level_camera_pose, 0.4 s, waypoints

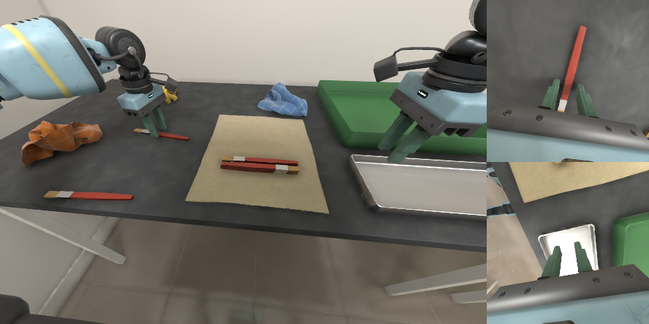R 283 206 232, 0 100 0, 10 0 100, 26. L -261 287 420, 0 100 1, -25 1 -97, 32. Base. Head 6 46. Camera 312, 0 72 70, 100 0 0
R571551308500600500510500600026 L435572355500600501475501403032 B500500500 E500500

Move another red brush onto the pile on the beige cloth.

L434574355500600501475501403032
